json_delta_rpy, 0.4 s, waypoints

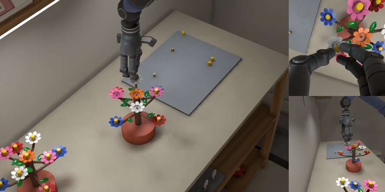R 830 2 247, 0 2 -100, -6 100 2, 4, tips 0 -14 177, 15 15 179, -15 10 177. Base. Camera 307 1153 1390, 27 -65 -71, -93 -36 -3

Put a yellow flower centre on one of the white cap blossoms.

{"arm": {"position": {"x": 0.4, "y": 0.2, "z": -7.7}, "rotation": {"roll": 0.0, "pitch": 0.1, "yaw": 0.0}, "grip": 0.00, "thumb": {"thumb_x": 0.0, "thumb_y": 3.5, "thumb_z": -1.4}, "index": {"index_x": 0.0, "index_y": -4.3, "index_z": -1.3}, "middle": {"middle_x": 0.0, "middle_y": 0.3, "middle_z": 0.5}}}
